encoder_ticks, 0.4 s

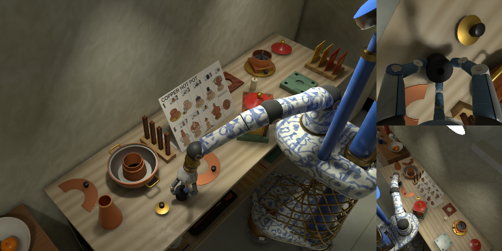R joints -76 72 -18 47 21 49 51, 307 651 44, 9 23 -97, 98 14 12, 53, tips 0 -35 147, 30 17 147, -29 17 147. Torso joints 568. Base. Camera -283 1211 1339, 48 -48 -73, -71 -70 0
1184,2862,1849,2584,2289,2606,2631,53,0,-35,147,30,17,147,-29,17,147,568,0,0,2048

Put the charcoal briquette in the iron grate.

1183,2862,1849,2585,2289,2605,2631,34,0,-21,142,12,7,140,-13,8,140,568,0,0,2048
